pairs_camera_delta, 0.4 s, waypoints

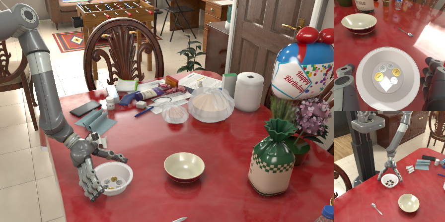R -205 237 1157, 73 68 4, -35 43 -83, 152, tips 0 -103 170, 30 100 172, 0 100 172, -30 100 172. Camera 839, 1 -86 -51

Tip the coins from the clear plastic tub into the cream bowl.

position x=+0 y=+0 z=+0 grip=-4 thumb thumb_x=+0 thumb_y=+15 thumb_z=+7 index index_x=+0 index_y=-18 index_z=+6 middle middle_x=+0 middle_y=-18 middle_z=+6 ring ring_x=+0 ring_y=-18 ring_z=+6
